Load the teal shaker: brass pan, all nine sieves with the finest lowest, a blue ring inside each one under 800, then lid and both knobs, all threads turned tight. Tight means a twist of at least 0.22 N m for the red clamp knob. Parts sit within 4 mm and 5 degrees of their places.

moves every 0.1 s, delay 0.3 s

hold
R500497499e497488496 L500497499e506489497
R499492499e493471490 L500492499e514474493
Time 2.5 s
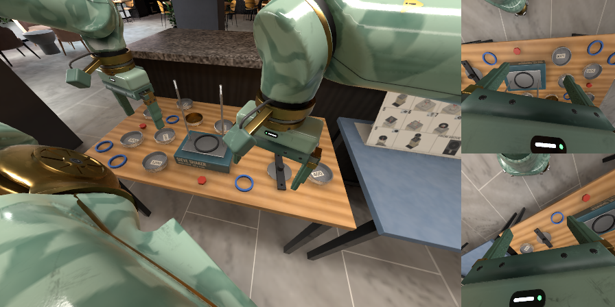C548 R517563294500600500413500550110e578511255 L442563337500600500413500549110e394490286

R499487499e491464488 L500488499e515468494
R500490499e492472490 L500490499e512475497
Re496485494 Le507487499
hold
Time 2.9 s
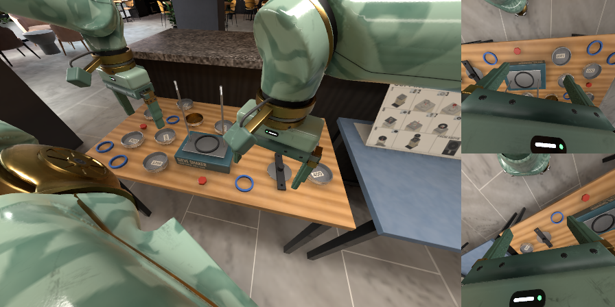C548 R518563295500600500413500550110e577505253 L443563338500600500413500549110e399485285

hold
hold
hold
L500500500 B501502501
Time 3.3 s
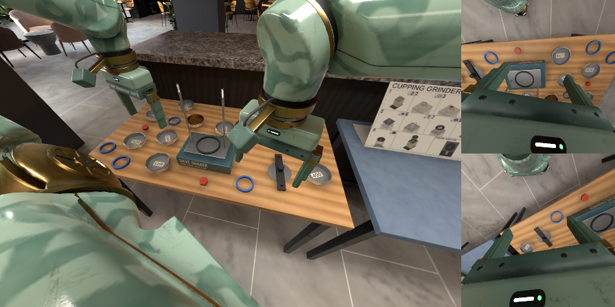C548 R518564295500600500413500550110e576502251 L443563338500600500413500549110e401483285

R500500500 B505508505
B510518512
B515528519
B519536524
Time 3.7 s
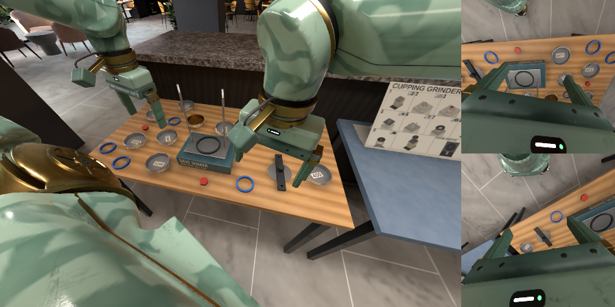C548 R518564295500600500413500550110e576502251 L443563338500600500413500549110e401483285

B523542528
B525546530
B526548532
B526548532
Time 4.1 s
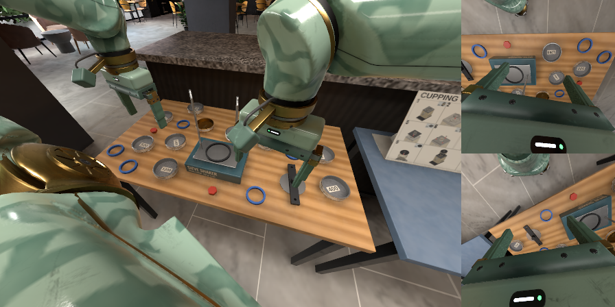C548 R518564295500600500413500550110e576502252 L443564338500600500413500549110e401483285

B524545530
B521539525
B517531520
B513522515
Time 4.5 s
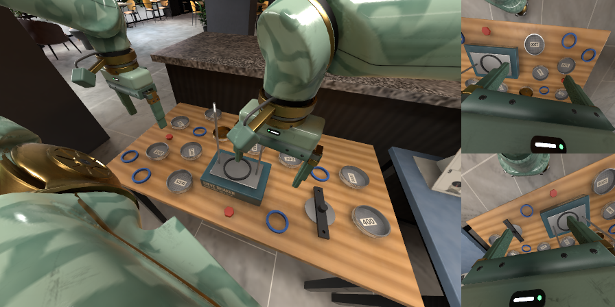C548 R518564295500600500413500550110e576502251 L443564338500600500413500549110e401483285

B507512508
hold
hold
hold
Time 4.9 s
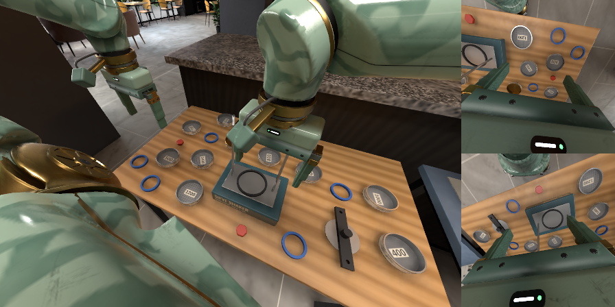C548 R518564295500600499413501550110e576502251 L443564338500600500413500549110e401483284

hold
hold
L500499500
L499499504501502499500
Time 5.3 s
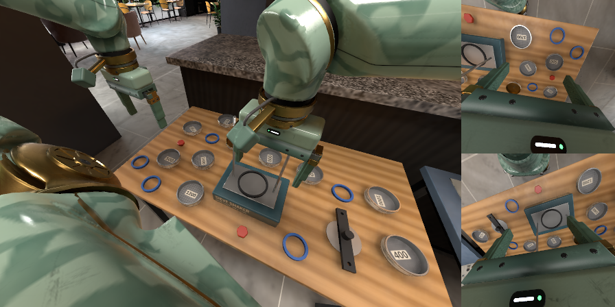C548 R518564295500600500413500550110e576502251 L443564338500600500413500549110e401483285

L496501511501504497500
L492504519502506494500
L490507526503509493500e479528512
L488510532504511492500e476537516
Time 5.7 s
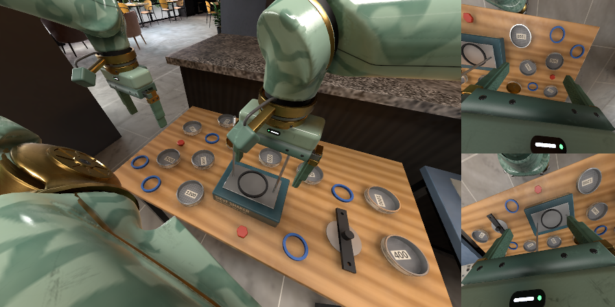C548 R518564295500600500413500550110e576502252 L442564340502600501414501552110e400484286

L487516537504514492500e477543521
L487523540504516493500e481548525
L489531543504519494500e486554530
L493538544504521495500e493557534
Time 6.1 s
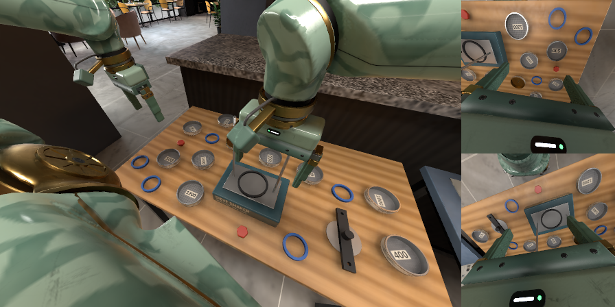C548 R518564295500600500413500550110e576502252 L437570355515599504426509567110e391499292

L500544543504524496500e502557537
L508548542504526499500e512556541
L517549539504528501500e520552541
L525545536504529503500
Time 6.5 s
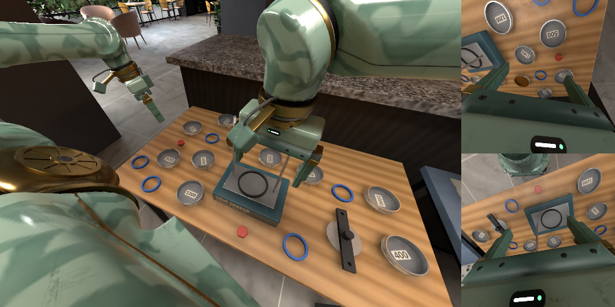C548 R518564295500600500413500550110e576502251 L435583371523597502448510585110e388521306

L530540533505530505500
L533534531505531507500e541529536
L533525527505529508500e543518533
L533515525505527509500e543511528
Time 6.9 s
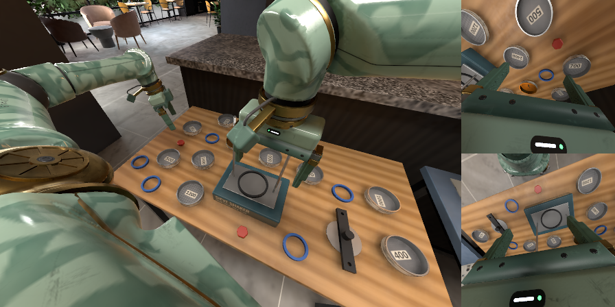C548 R518564295500600500413500550110e576502251 L445604387519598497492505600110e399541324

L529509521505524509500e539507522
L525503518505520508500e534504517
L520500514504516506500e527501512
L513499510503511505500e519499508
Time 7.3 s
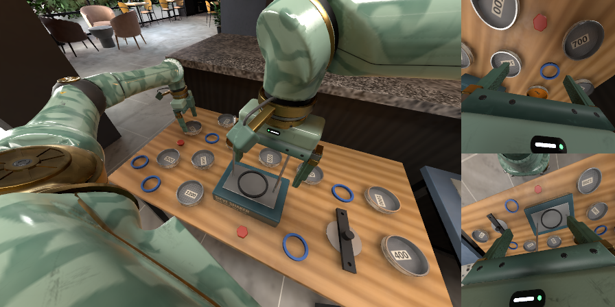C548 R518563295500600500413500550110e576502251 L458610397506600497529501596110e417547336

L507498506502506503500
L503498502
hold
hold
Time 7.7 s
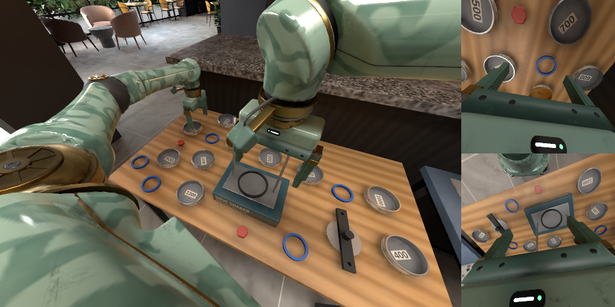C548 R518564295500600500413500550110e576502251 L463610401500600500542500591110e426547339

hold
L512505494500500500460
L525510488500500500460
L536514482500500500460
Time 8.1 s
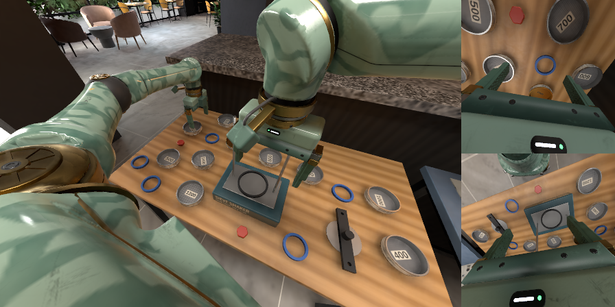C548 R518564295500600500413500550110e576502251 L463610401500600500542500591110e426547340

L540515480500500500460
L543517479500500500468
L544517478
L544517478
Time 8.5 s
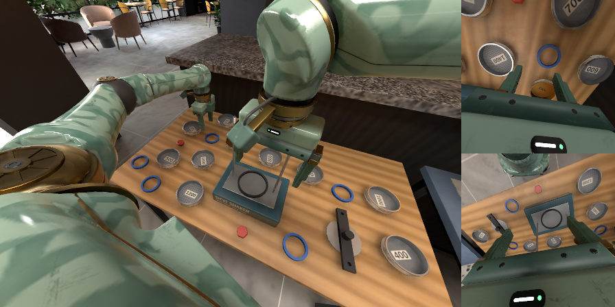C548 R518564295500600500413500550110e576502251 L476616395500600500542500591033e430549341

L542516479
L535513483
L526510487
L513505493
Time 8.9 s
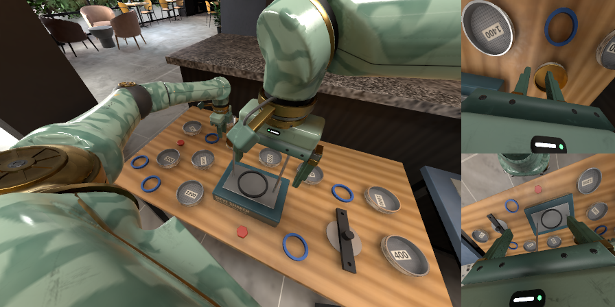C548 R518564295500600500413500550110e576502251 L494623386500600500542500591030e439553342

hold
hold
L500499500
L500501500
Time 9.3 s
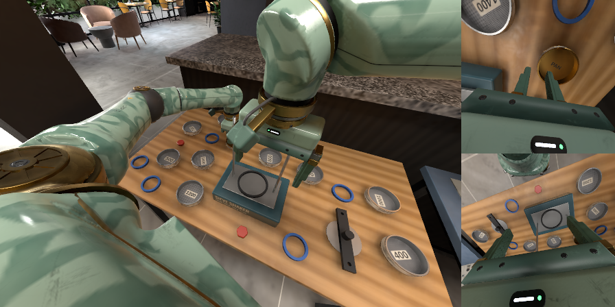C548 R518564295500600500413500550110e576502251 L501626383500600500542500591030e444555343

L500509500
L500518500
L500523500e507508499
L500524500e506508498
L500522500
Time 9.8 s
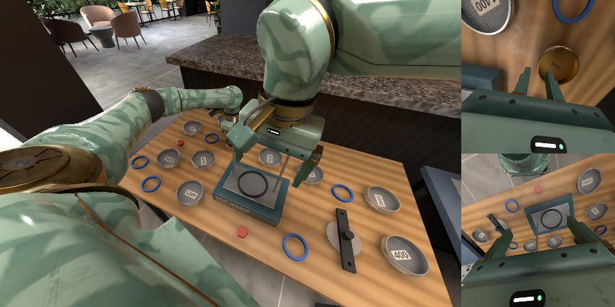C548 R518564295500600500413500550110e576502251 L501628383500600500542500591030e445557342

L500520499
L500512500
hold
hold
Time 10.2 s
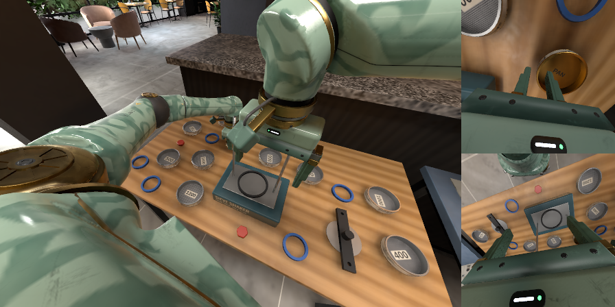C548 R518564295500600500413500550110e576502251 L501638383500600500542500591030e447561341

L500499499500500500470
hold
hold
hold
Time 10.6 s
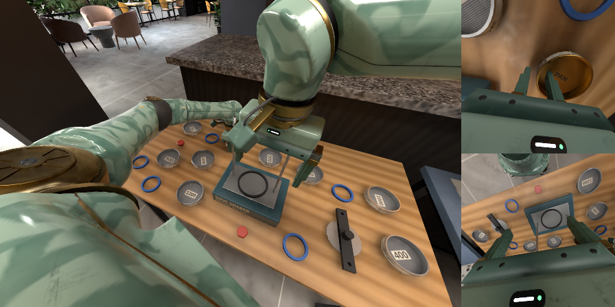C548 R518564295500600500413500550110e576502251 L501640383500600500542500591025e448561341

L499498500
L499490500
L500479500
L500469500
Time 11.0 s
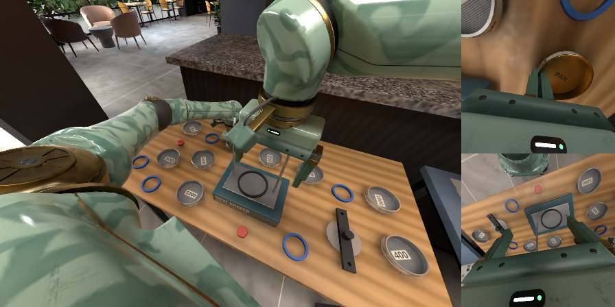C548 R518564295500600500413500550110e576502251 L501640383500600500542500591004e448561341

L500466500
L500470499
L500478499
L500487500
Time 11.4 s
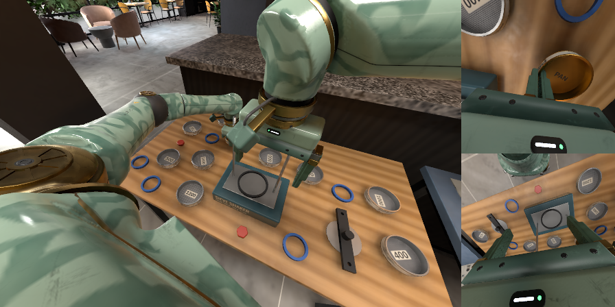C548 R518564295500600500413500550110e576502251 L502628383500600500542500591004e445557342

L500495500
hold
hold
B499501504
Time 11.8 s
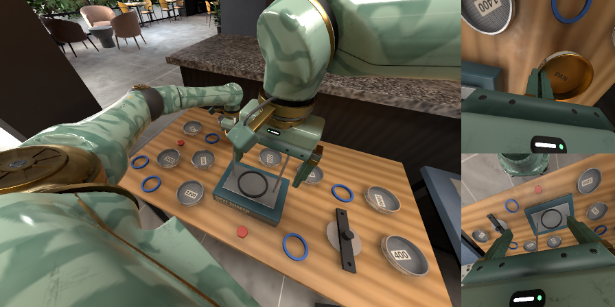C548 R518564295500600500413500550110e576502251 L501624383500600500542501591004e444554343

B497503514
L499499500501500499500 B493506528
B489509543
B486511556
B483512565
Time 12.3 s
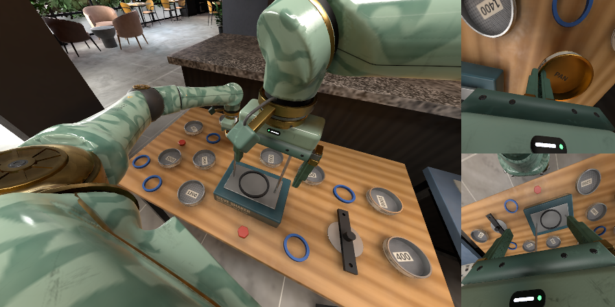C548 R518564295500600500413500550110e575502251 L501624383500600500542500591004e443554343

B481514572
B481514575
B481514575
B481514573
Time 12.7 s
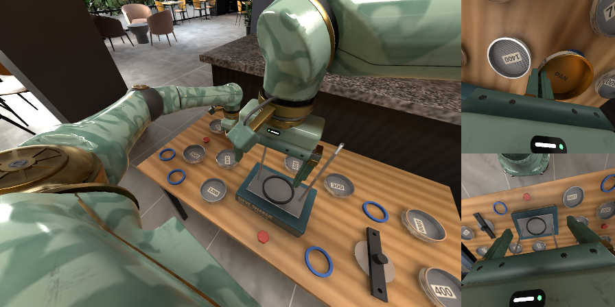C548 R518564295500600500413500550110e576502251 L501624383500600500542500591004e443554343

B482513567
B485511556
B489509543
B493506529
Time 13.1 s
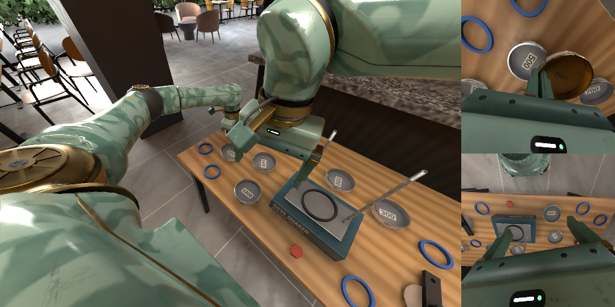C548 R518564295500600500413500550110e574502253 L501624383500600500542500591004e439554341

B497502513
hold
hold
hold
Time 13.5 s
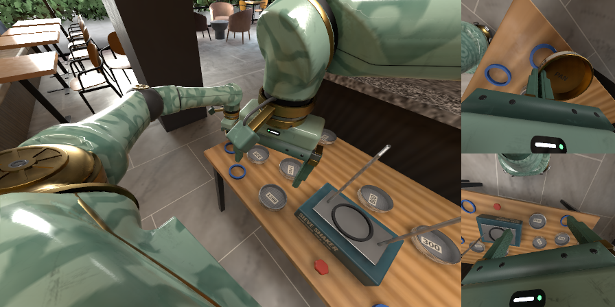C548 R518564295500600500413501550110e576502251 L502624383501600500542500591004e444554342

hold
hold
hold
hold
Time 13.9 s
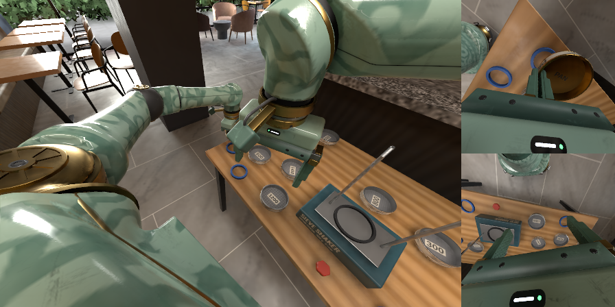C548 R518564295500600500413500550110e576502251 L502624383500600500542500591004e443554343

hold
R503501497500506500460
R508502494500512500460
R511503492500517500460
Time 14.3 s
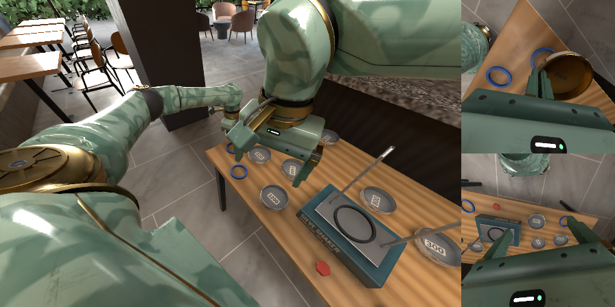C548 R518564295500600500414500550108e576502251 L501624383500600500542500591004e443554343

R512503492500519500460
R512503492500520500500
R513503492500520500500
R513504492500520500500
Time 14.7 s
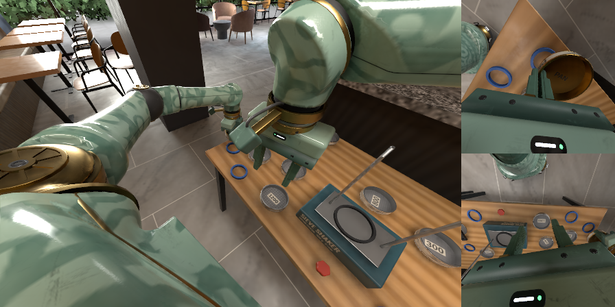C548 R522565292500600500426500567030e580503249 L501624383500600500542500591004e443554343

R513504491500520500500
R512504491500520500500
R512503491500520500500
R512503491499520500500
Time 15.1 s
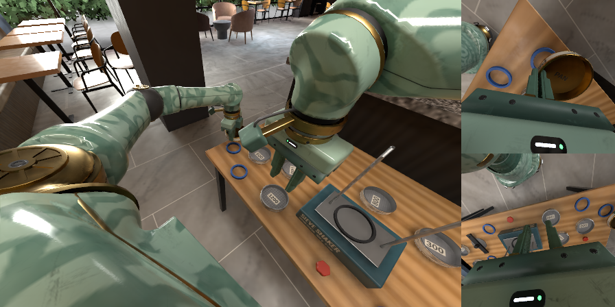C548 R528567289500600500452500588030e586503246 L501624383500600500542500591004e443554343

R513504492499520500500
R513504492500520499500
R512503492500520499500
R512503491500520500500
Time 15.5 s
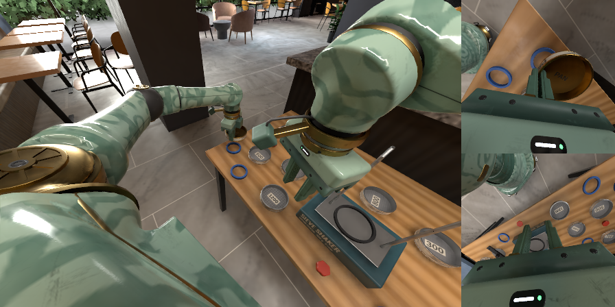C548 R533568286499600499476500597030e591504243 L501624383500600500542500591004e443554343

R512504491500520500500
R513504491500520500500
R513503492500520500500
R512503492500519500500
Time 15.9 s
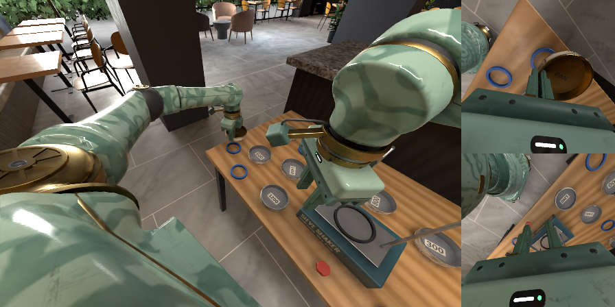C548 R538570283500600500505500600030e596505239 L501624383500600500542500591004e443554343

R512504492500520500500
R512504491500520500500
R513503491500520500500
R513503491500520500500
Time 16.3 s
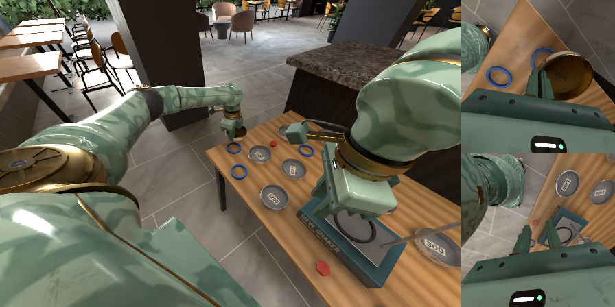C548 R544572279499600500537500593030e600507235 L501624383500600500542500591004e443554343

R512504492500520500500
R512504492499520499500
R512504492499520499500
R513504491500520500500
